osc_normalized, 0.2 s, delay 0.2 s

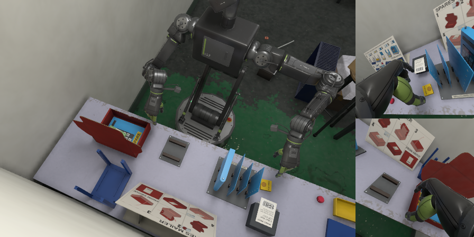R 504 -112 184, -2 10 -100, 99 10 -1, 41, tips 15 8 125, 15 86 126, 6 43 75, -10 40 66, -21 39 59. L 467 488 223, 12 -8 -99, -92 -40 -8, 54, tips 15 0 124, 15 -94 125, 7 -43 75, -10 -40 66, -21 -39 60. Base. Camera 961 244 1280, -40 -22 -89, -49 87 1

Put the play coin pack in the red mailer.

[0.002, 0.001, -0.001, 0.000, 0.000, 0.000, 0.14, 0.000, 0.000, 0.000, 0.000, 0.000, 0.000, 0.000, 0.000, 0.000, 0.000, 0.000, 0.000, 0.000, 0.000, 0.000, 0.062, 0.094, -0.225, -0.062, 0.026, -0.081, -0.12, 0.000, 0.000, 0.000, 0.000, 0.000, 0.000, 0.000, 0.000, 0.000, 0.000, 0.000, 0.000, 0.000, 0.000, 0.000, 0.000, 0.000, 0.000]
